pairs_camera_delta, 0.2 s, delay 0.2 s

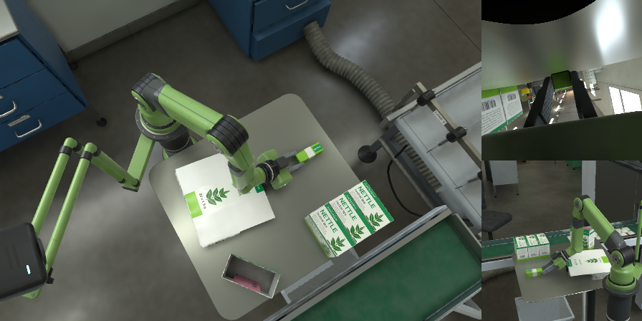R 187 -4 1098, 75 -27 60, -50 -83 26, 31. Camera 1910, 0 -29 -96

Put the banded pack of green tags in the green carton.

position x=+0 y=-6 z=-25 rotation rx=-0.3 ry=-0.3 rz=-0.2 grip=-12
